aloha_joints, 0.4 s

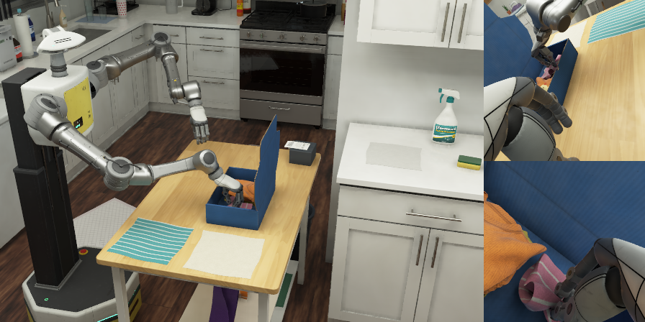R joints 57 24 -57 67 28 -63 57, 819 -108 48, 2 0 -100, 100 -1 2, 0, tips 16 39 135, 26 54 136, 7 57 136, -11 52 132. L joints 85 79 -102 126 75 -27 16, 574 232 172, 0 0 -100, -57 82 0, 40, tips 14 -23 134, 25 -79 135, 7 -79 135, -11 -79 131. Torso joints 740. Base. Camera 1264 -2031 1245, -19 87 -45, 98 21 0
[1.483, 1.382, -1.773, 2.198, 1.317, -0.466, 0.275, 0.38, 0.014, -0.023, 0.134, 0.025, -0.079, 0.135, 0.007, -0.079, 0.135, -0.011, -0.079, 0.131, 0.988, 0.414, -0.988, 1.171, 0.495, -1.096, 0.990, 0.00, 0.016, 0.039, 0.135, 0.026, 0.054, 0.136, 0.007, 0.057, 0.136, -0.011, 0.052, 0.132, 0.740, 0.000, 0.000, 0.000]

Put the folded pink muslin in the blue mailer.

[1.483, 1.382, -1.773, 2.197, 1.317, -0.466, 0.274, 0.38, 0.014, -0.023, 0.134, 0.025, -0.079, 0.135, 0.007, -0.079, 0.135, -0.011, -0.078, 0.131, 1.005, 0.382, -0.989, 1.098, 0.552, -1.109, 0.958, 0.00, 0.018, 0.054, 0.131, 0.024, 0.048, 0.133, 0.007, 0.053, 0.134, -0.011, 0.052, 0.132, 0.740, 0.000, 0.000, 0.000]
